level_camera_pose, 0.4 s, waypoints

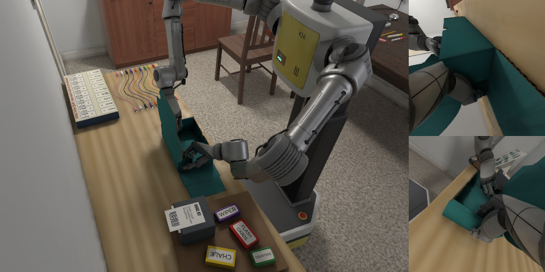R -102 874 969, -3 100 -1, 35 0 -94, 16, tips 16 38 134, 25 69 135, 7 71 134, -11 46 60. L -54 885 754, -77 50 -39, 45 -1 -89, 0, tips 17 -43 133, 26 -57 134, 6 -55 134, -11 -46 60. Base. Camera 911, 2 69 72, 100 -3 0
R474718492497600499535500406016t500500500i500500500m500500500r500500500 L486721439423550461545499411000t500500500i500500500m500500500r500500500 B500500500

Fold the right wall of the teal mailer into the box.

R475716492500600500534500406044t497483501i500513500m500510501r500497512 L486723438420546460544500410000t503475489i496512495m500510494r500501501
